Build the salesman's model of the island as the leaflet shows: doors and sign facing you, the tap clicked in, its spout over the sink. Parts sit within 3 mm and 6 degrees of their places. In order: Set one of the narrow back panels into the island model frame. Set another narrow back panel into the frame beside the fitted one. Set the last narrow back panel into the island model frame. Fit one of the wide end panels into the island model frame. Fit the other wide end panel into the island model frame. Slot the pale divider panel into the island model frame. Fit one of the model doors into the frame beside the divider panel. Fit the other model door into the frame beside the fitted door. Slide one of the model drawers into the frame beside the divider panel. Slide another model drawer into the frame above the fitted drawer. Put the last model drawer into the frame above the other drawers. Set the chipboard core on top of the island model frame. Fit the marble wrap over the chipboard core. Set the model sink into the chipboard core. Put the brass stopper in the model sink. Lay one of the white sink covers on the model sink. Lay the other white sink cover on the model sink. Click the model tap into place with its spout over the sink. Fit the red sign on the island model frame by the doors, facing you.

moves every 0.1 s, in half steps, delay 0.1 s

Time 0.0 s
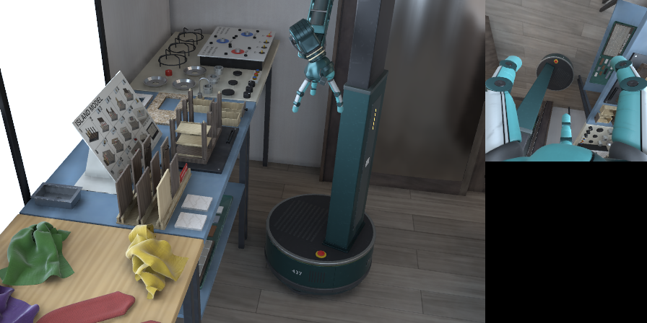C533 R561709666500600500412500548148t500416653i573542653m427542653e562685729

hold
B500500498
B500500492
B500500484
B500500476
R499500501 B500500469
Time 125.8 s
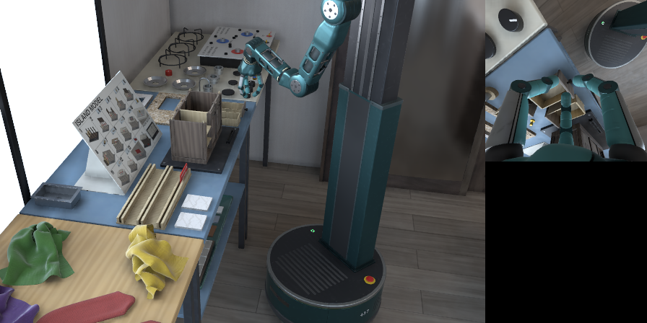C533 R504761786500600500531500405028t500477652i519511653m481511653e556720724

R482506484
R496502496
hold
hold
hold
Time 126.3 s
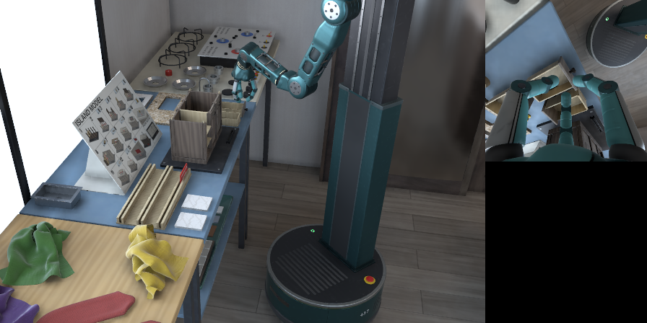C533 R499763782499600500534501406028t500477652i519511653m481511653e555720723

hold
R501500501
hold
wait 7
R499520499
R499538499501502499500
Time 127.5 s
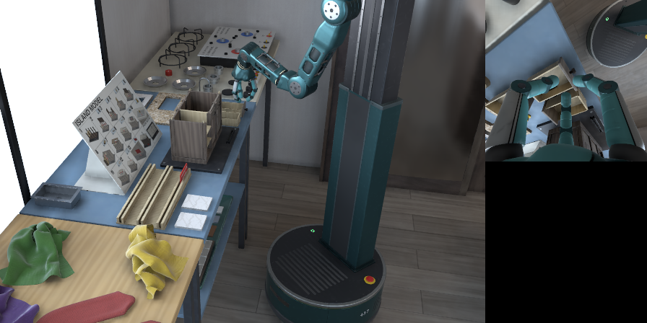C533 R499763782499600500534501406028t500477652i519511653m481511653e555720723

R501542499
R500534500
R500520500
hold
hold
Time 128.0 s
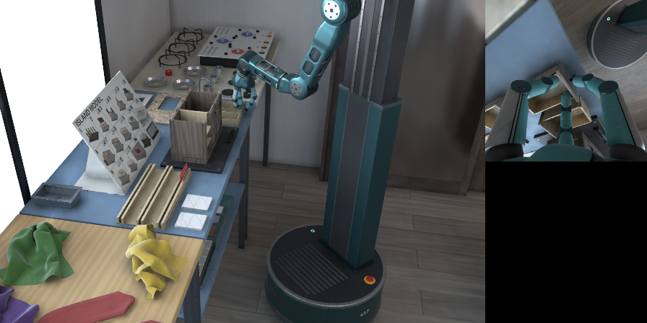C533 R499772782500600501534501406027t500478652i519511652m481511653e555720722

Rt500502500i498499500m503499500
Rt500504500i496498500m504497500
Rt500504500
Rt500504500i496498500m505497500
Rt500504500i495497500m505497500
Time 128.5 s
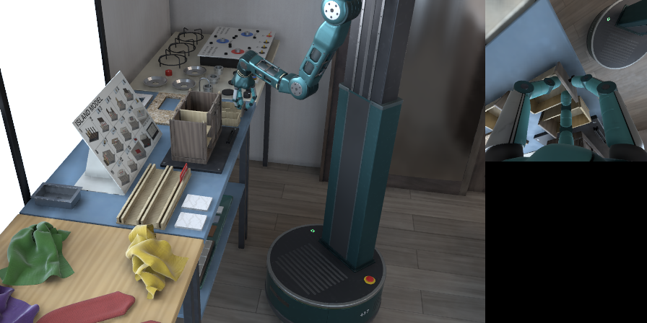C533 R499771782500600501534501406020t500482652i517510653m485509653e555720722

Rt500504500m505497500
Rt500505500i495497499m500500499
Rt500505500i494497499
Rt500505500
Rt500505500i495497500
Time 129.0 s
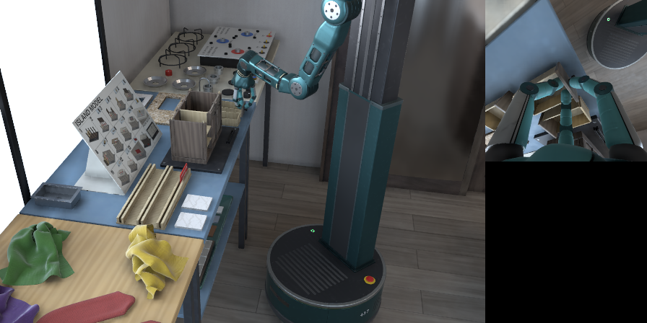C533 R499772782500600501534501406011t500488653i512507653m487508652e555720722

Rt500505497i493496496m507496497
Rt500516490i478488485m522487487
Rt500526481i467481471m532481474
Rt500526481i464479467m530483474
Rt500524483i463478465m528484476
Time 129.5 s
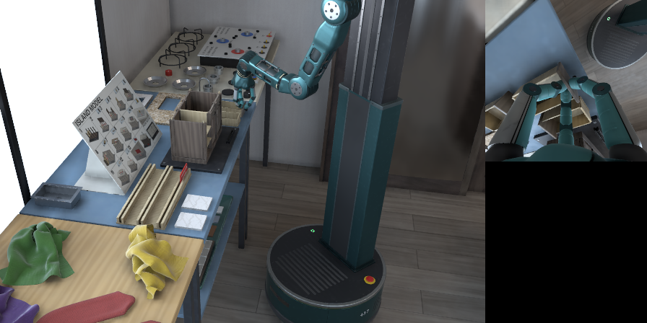C533 R499772782500600501534501406001t500494650i511507652m494504649e556720722

Rt500522485i463479466m529483474
Ri464479468
R500500500i464479467
hold
R500498500
R503484497
R510470493
